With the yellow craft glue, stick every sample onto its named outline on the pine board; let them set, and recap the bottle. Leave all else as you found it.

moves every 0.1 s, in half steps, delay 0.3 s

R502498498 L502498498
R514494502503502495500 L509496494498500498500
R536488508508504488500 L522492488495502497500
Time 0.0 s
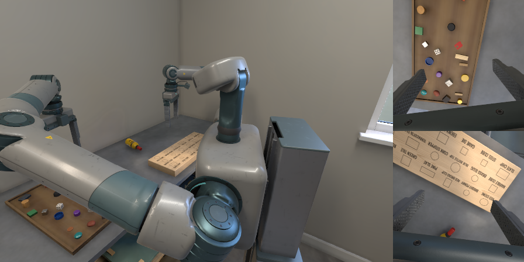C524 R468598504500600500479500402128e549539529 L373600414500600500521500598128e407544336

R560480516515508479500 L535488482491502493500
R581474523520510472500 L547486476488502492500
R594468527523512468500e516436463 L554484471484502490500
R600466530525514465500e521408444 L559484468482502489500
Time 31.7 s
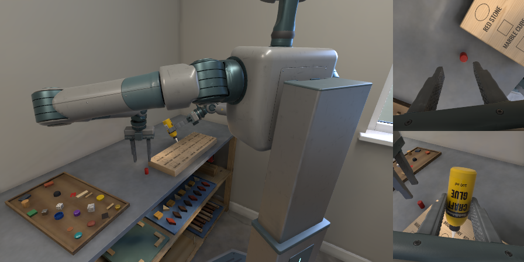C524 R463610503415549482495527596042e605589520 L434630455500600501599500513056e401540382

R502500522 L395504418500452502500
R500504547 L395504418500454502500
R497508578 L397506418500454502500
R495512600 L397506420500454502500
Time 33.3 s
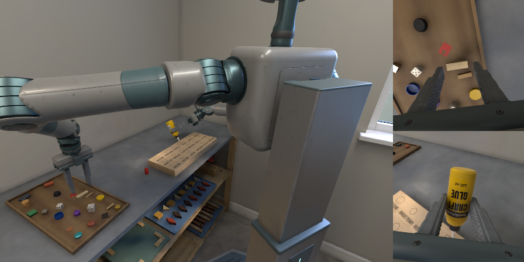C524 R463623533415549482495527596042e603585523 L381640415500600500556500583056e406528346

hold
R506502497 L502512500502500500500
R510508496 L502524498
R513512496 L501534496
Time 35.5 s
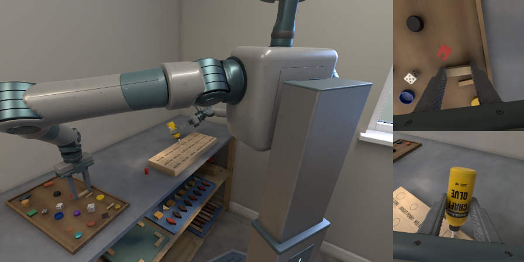C524 R465625532415549481494527596042e605586522 L380647415500600500555500583045e405531349

R548472618500500500500 L575448585
R553488623 L588478603e477524567
R552496615 L592494610
R542496590 L594498612
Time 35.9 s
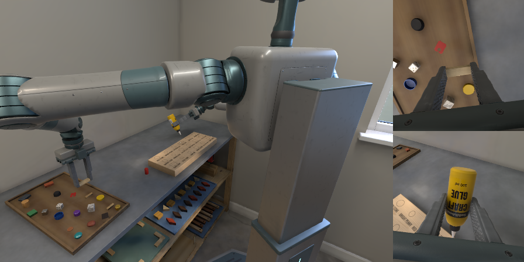C524 R466614541415549481494527596042e604580526 L384633419500600500555500584045e406526346

R531496566 L596500610
R520496537 L598500609
L598500609
L596500610e490534619
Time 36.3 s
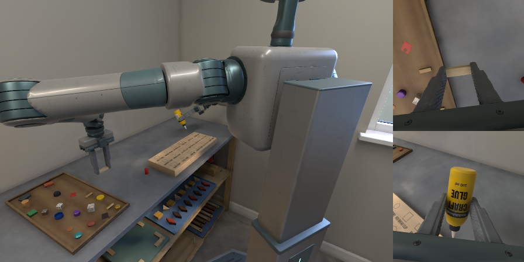C524 R474613561415549481494528596042e604576529 L399630437500600500555500584045e403531357

L596500612
L596500612
L596500612
L596502610
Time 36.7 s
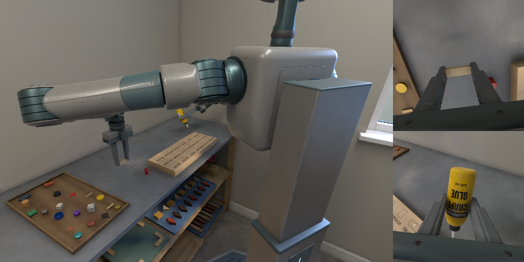C524 R476613565415549481494527596042e603575529 L414631454500600500555500584045e401537374

L596500610
L598500609502498500500e531530635
L598500609e537524634
L598500609
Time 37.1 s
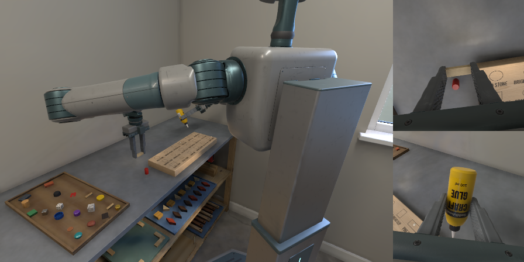C524 R476613566415549481494527596042e604575529 L430631473500600500555500583045e402543395

L596500610
L596500610
L596502610
L596502610
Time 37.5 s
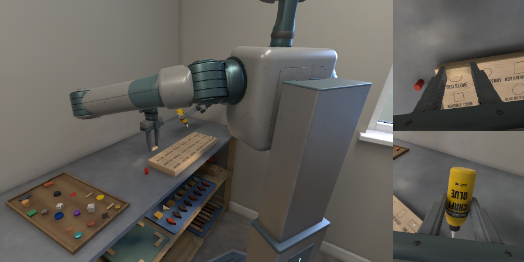C524 R476613566415549481494527596042e604575529 L445632491500600500554500584045e407547417

L595502608e579510622
L590500602e582508614
L583498594e580504602
L565498574
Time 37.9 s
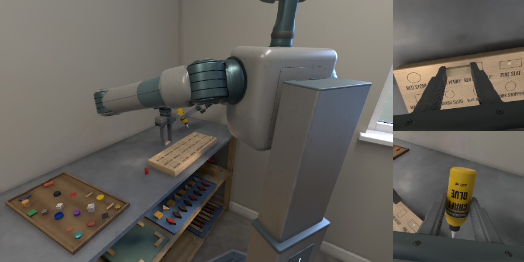C524 R476613566415549481494527596042e604575529 L461633509500600500554500584045e418551437

L550498554
L529498530
L514498514
hold
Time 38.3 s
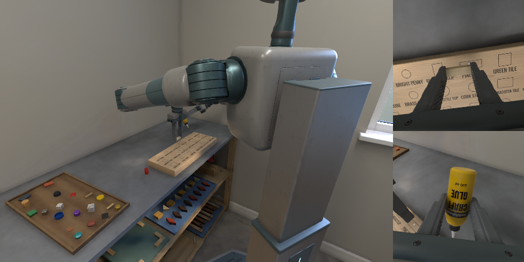C524 R476613566415549481494527596042e604575529 L475633525500600500554500584045e430552454

hold
hold
hold
L499516494
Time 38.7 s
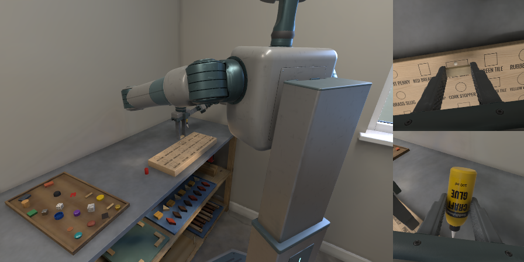C524 R476613566415549481494527596042e604575529 L478633529500600500554500584045e434552457

L497534492498498502500
L497540492
L499532496
L500524498
L502520498
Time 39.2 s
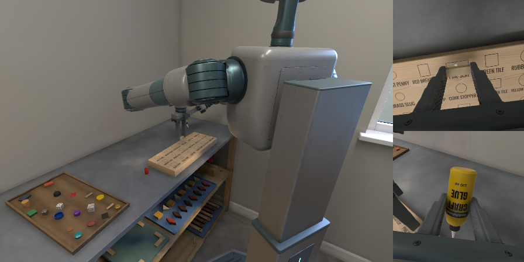C524 R476613566415549481494527596042e604575529 L478635529500600500554500584045e434554457

hold
hold
L502502498
hold
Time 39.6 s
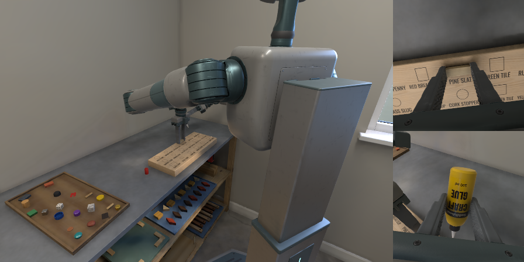C524 R476613566415549481494527596042e604575529 L478641529499600500554501584045e436557457

hold
L500498498
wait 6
L502498498
L502498498500500500510
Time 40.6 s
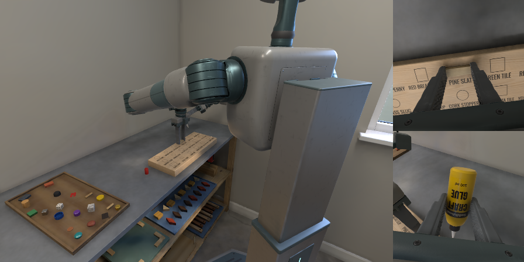C524 R476613566415549481494527596042e604575529 L478641529499600500554501584045e436557457

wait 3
L502492498
L502468498
L497444492
L486428468500496500500
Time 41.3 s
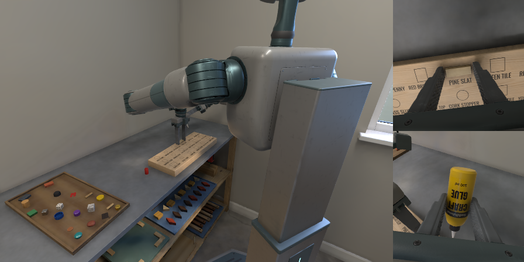C524 R476613566415549481494527596042e604575529 L478641529499600500554501584055e436557457

L473432438500490500500
L458452406500486500500
L448474387500484498500e426488411
L444492374500482498500e426492399
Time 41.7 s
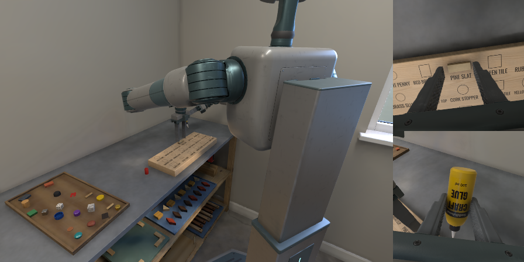C524 R476613566415549481494527596042e604575529 L477634528499600500553501585055e433554456

L444500372498480498500
L444502372498480500500
L444502372498480500500
L444502372498480500500
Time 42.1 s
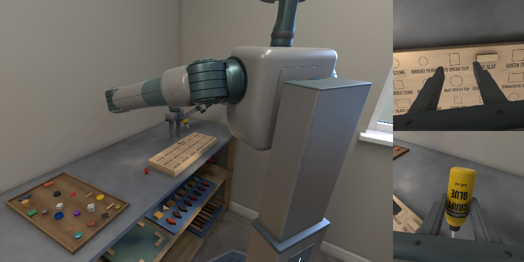C524 R476613565415549481494527596042e604575529 L470628511500600500546500589055e421551442

L444502372498480500500
L444500372500482500500
R499496492 L446502371500482500500
R487496472 L446500371500482500500e469472367
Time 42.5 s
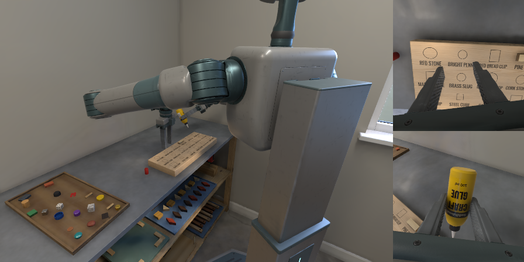C524 R476613566415549481494527596042e604575529 L460629491500600500535500594055e410550422

R473498448 L446502371498480500500e476466368
R458498420 L444500372498480500500
R447498401 L446500371498480498500
R441498388 L446502371498480498500
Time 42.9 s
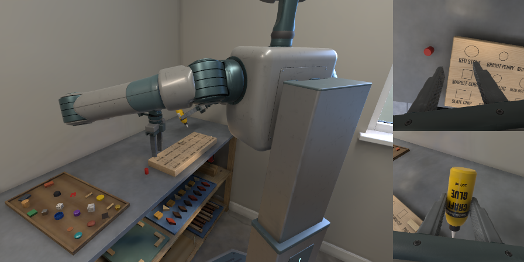C524 R475613564415549481494527596042e604575529 L450630470500600500525500597055e404548400

R438498383 L446502371500480500500
R437496381 L446500371500480500500
R438496383 L444500374500482500500
R438496383 L446500373498482500500
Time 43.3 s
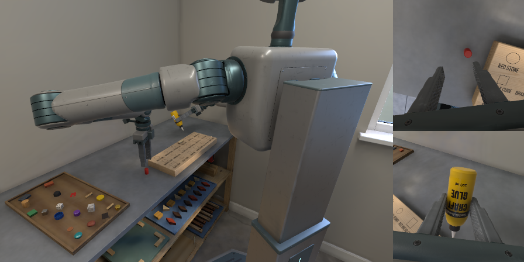C524 R467613550415550481495527596042e602577528 L440630449500600500514500599055e401541376

R437498381 L444500374498482500500
R437498381 L446500373498480500500
R437496381 L446500371500480500500
R438496383 L444500374500480502500
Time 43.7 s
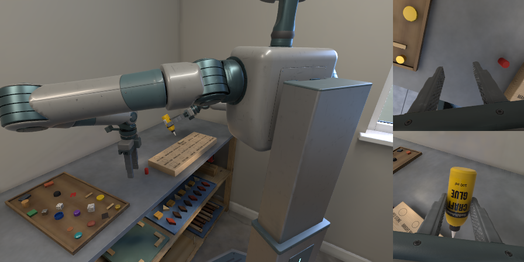C524 R456613531415549481495527596042e597579526 L431631428501600500503500600055e404532353

R438498383500502502500 L444502372500480502500e552436410
R438498383 L446512373500480500500e550446423
R442502386 L449522379500480500500
R455518402 L453534388500482500500
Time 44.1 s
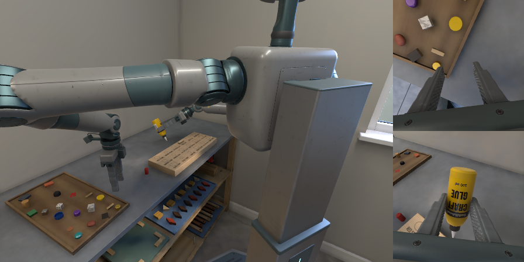C524 R444614512415549481494527596042e587582521 L421631408501600500492500600055e411520335

R473538421 L459540403500484500500
R492546451 L469538426498488500500
R506542473 L479530449498490502500
R510526488 L489516471
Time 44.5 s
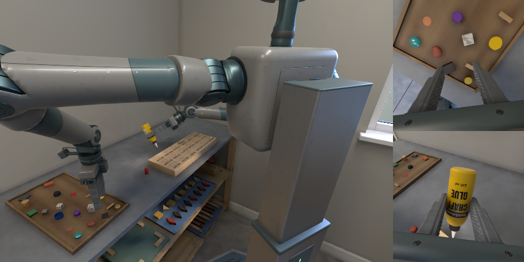C524 R434615493415549482495527596042e577588513 L412635388501600500481500598055e419511323

R508512497
L501500494
L502500498500500500500
hold
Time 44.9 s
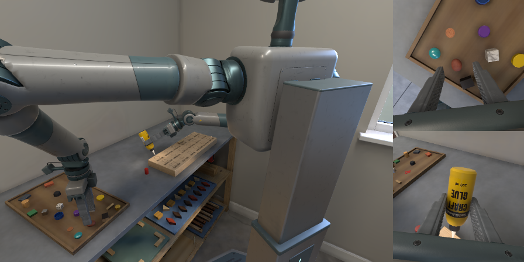C524 R433622487415549482495527596042e576593507 L407640378501600500475500597055e420510322

hold
R504498497 L504498499500498500479
R508500497500500500500 L504502501500492500500
R510504496 L506506501500486502500
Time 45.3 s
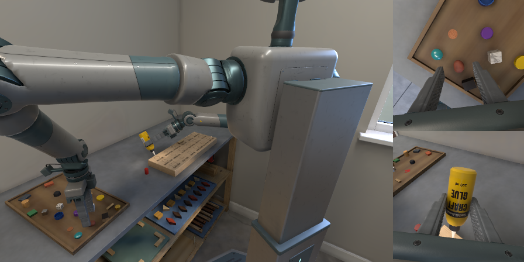C524 R433623487415549482495527596042e576593507 L407641377500600500474500597055e420510322

R511506496 L506512501500482502500
R513508494 L506514501500484502500
R513508494 L506518499500488500500
R513508496 L504524499
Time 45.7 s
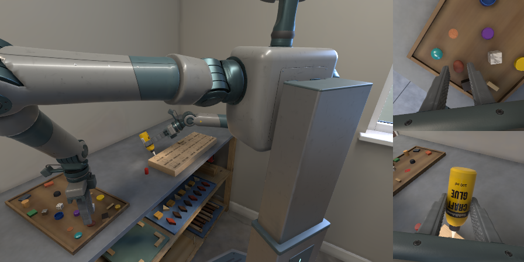C524 R434623487415549482495527596042e576594507 L407641377500600500471500596034e420510322

L504526499
L504526499
R504500497 L504518499
hold
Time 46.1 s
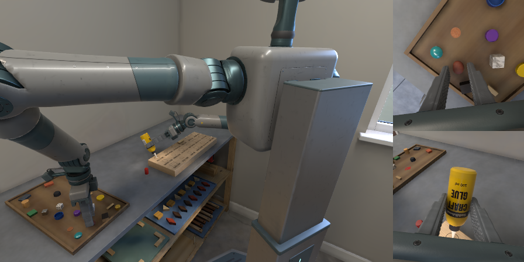C524 R435625486415549482495527596042e578595506 L407645377500600500464500593034e419512324

hold
L502498500
hold
hold
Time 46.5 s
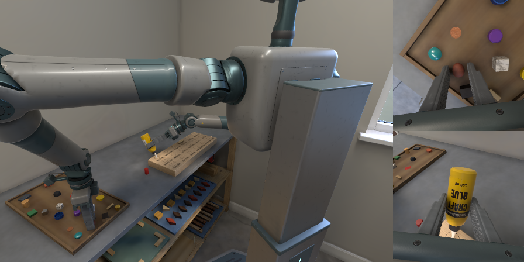C524 R436625486415549482495527596042e578595506 L408648377500600500463500593034e417514326

L502498500500500500485
hold
hold
hold
R500486500
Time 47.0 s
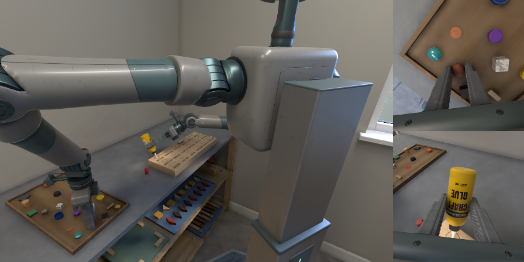C524 R436625486415549482495527596042e578595506 L408648377500600500463500593022e417514326

R494464503 L504498499500500502497
R492438515500500500500 L504482499
R498422537 L504456499
R513432563 L505426505500502500500e528468463
R531456588 L511404516500504500500
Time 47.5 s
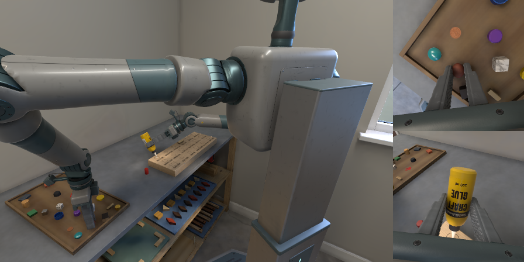C524 R435623486415549482495527596042e578595507 L408648377500600500463500593022e417514326

R543478598 L516408532500514500500
R545492600e541460550 L519430541500528500500
R539496585 L523460551500538500500
R529498564 L524480559500546500500
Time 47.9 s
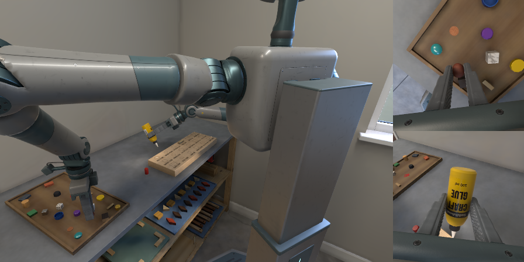C524 R437613497415550482495527596042e579588513 L408637379500600500465500594022e421509321

R519498541 L527494566500548500500
R512496522 L530498570500548500500
L531500574500548500500
L533498574500548500500
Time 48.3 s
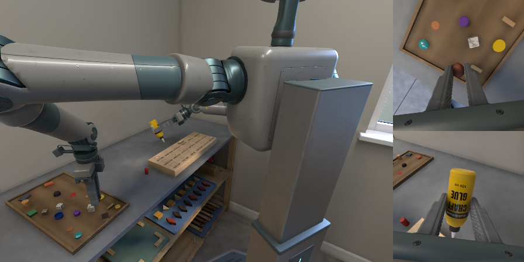C524 R443613510415549482495527596042e585583520 L412630388499600500485500599022e421509321

L531498576502548500500
R504498497 L531500574500548500500
L531500574500548500500
L533500574500548500500
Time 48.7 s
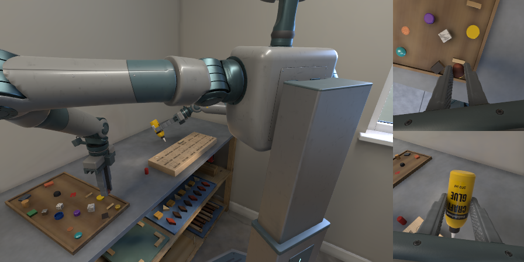C524 R444613512415549482495527596042e587582521 L416630400500600500513500599022e415514328

L533500576502548500500
L533500574502548500500
L531500576500548500500
L531500574500548500500
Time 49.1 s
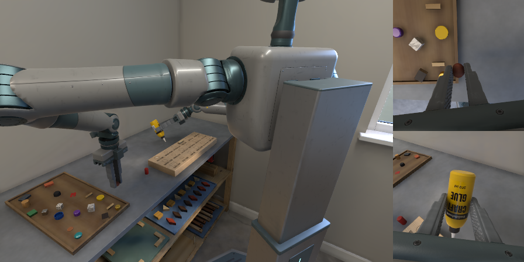C524 R444613512415549482495527596042e587582521 L421631412500600500540500592022e410521337

L531500574500548500500
L531498574500550502500
L531498574500550502500
L531498576500548502500e483538580
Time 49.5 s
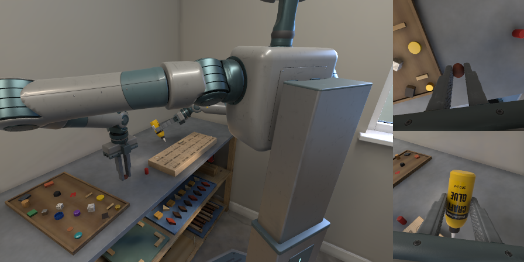C524 R444613512415550482495527596042e587582521 L426631424500600500563500577022e406529348

L531500574500548500500e486532584
L531500574500548500500
L533500574500548500500
L533500574500548500500
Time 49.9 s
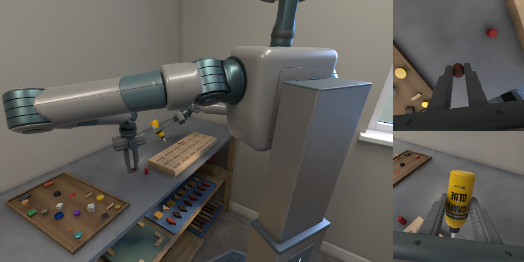C524 R444613512415549482495527596042e587582521 L431631437500600500582500557022e403536360

L533498574502548500500
L531498574502548500500
L531500574500548502500
L531500574500548502500
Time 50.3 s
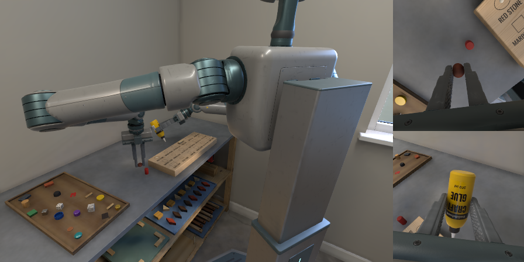C524 R444613512415549482495527596042e587582521 L436632449500600500595500532022e401540373

L531500574500548502500
L533500574500548500500
L533498574502548500500
L533498574502548500500e512506585
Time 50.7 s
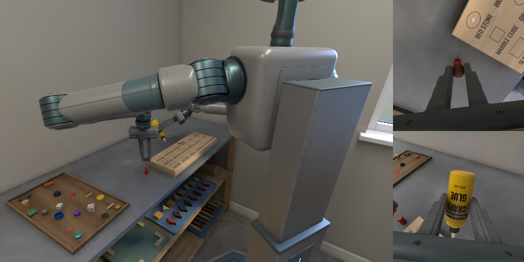C524 R444613512415549482495527596042e587582521 L440632461500600500600500505022e402545386

L530498572502546500500e514504581
L527498566500544502500
L523498555500538502500
L519498543500528502500
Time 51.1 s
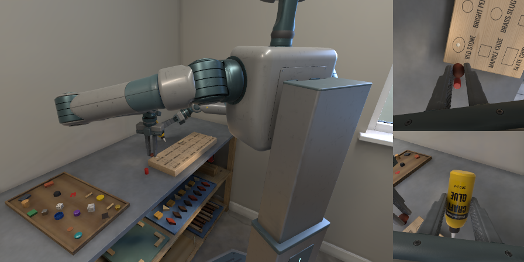C524 R444613512415549482495527596042e587582521 L445632474500600500597500477022e403547399

L513498528500518500500
L511498514
L505498505
L504498501502502500500
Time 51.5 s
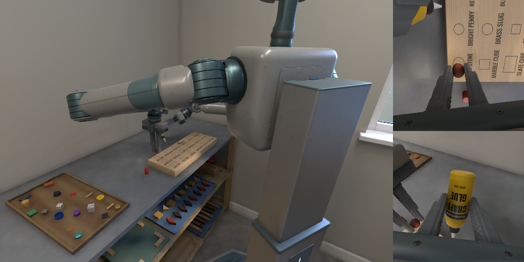C524 R444613512415549482495527596042e587582521 L449632483500600500591500458022e406548410

hold
hold
L499510494500492500500
L498522488498484500500
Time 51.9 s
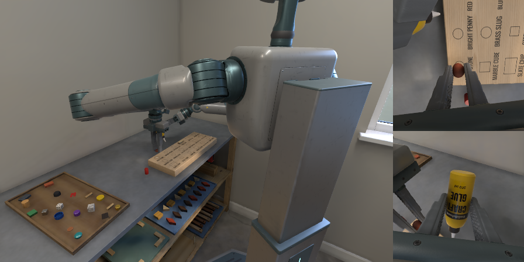C524 R444613512415549482495527596042e587582521 L449632484500600501589500455022e406548412

L498530486498480500500
L498528486498482502500
L498524490500488502500
L501520494
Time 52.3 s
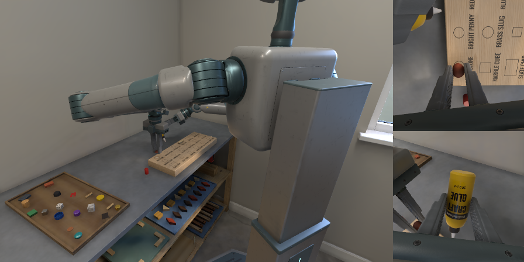C524 R444613512415549482495527596042e587582521 L449635483500600500591500460022e406549412

L502518498500496500500
L502516498
hold
hold
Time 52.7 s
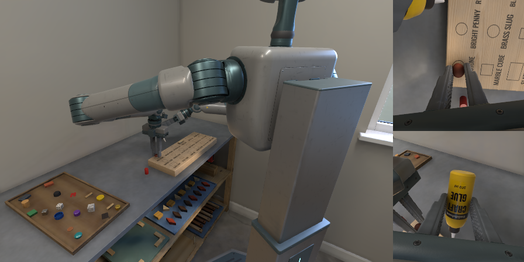C524 R444613512415549482495527596042e587582521 L448639482500600500594500466022e407551411

L504500499
hold
hold
L504500499500500500511
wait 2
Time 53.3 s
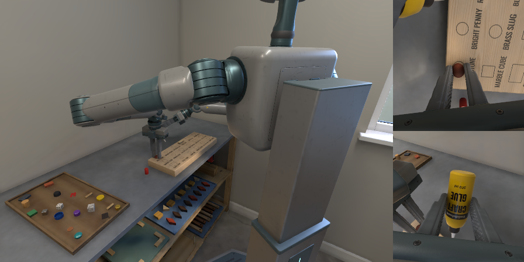C524 R444613512415549482495527596042e587582521 L448641482500600500594500467022e407552411

hold
L502482498
L502454498
L495432483
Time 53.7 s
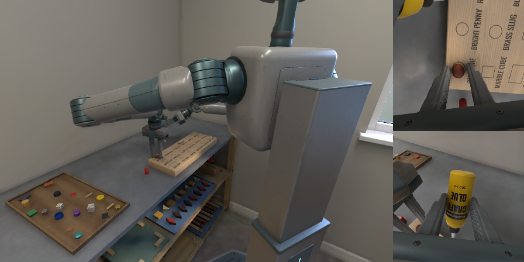C524 R444613512415549482495527596042e587582521 L448641482500600500594500467033e407553411

L481422457
L465436425500498500500
L452462398500496500500
L444484384500496500500
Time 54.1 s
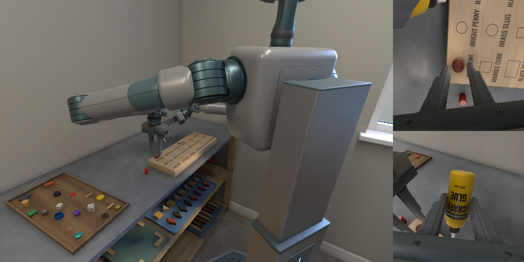C524 R444613512415549482495527596042e587582521 L448634481500600500594500467033e406550410

L441498376500496500500
L438502375500496500500
L440502372498496500500
L440500372498496500500
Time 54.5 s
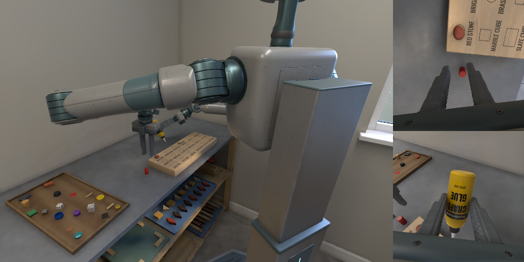C524 R444613512415549482495527596042e587582521 L439628465500600500595500468033e402544393

L440500372498496500500
L440502372500494500500
L438502373
L438502373500496500500
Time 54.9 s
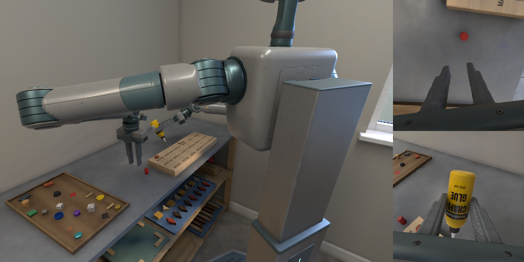C524 R444613512415549482495527596042e587582521 L429629444500600500596500470033e401538370

L438500375500496500500
L438500375
L438500375498494500500e543448408
L440502372e545450415
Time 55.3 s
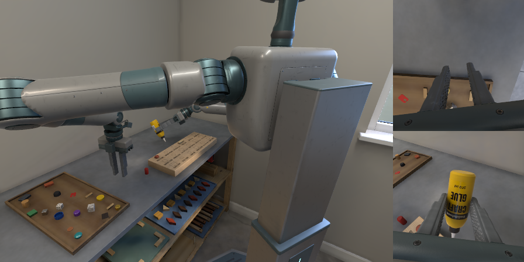C524 R444613512415549482495527596042e587582521 L418630424500600500596500473033e405528349

L438502373500494502500e549454419
R512496508 L440506374
R528498524 L440516374500496502500
R544508535 L444526382498496500500
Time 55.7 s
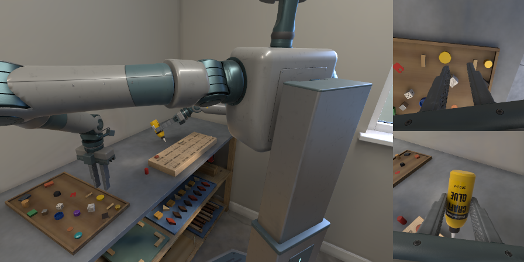C524 R444613512415549482495527596042e587582521 L407630403501600500597499476033e413519333

R553526536 L449536393498496500500
R547542525 L459540414500496500500
R534544510 L469538434500496502500
R520534501 L481528457
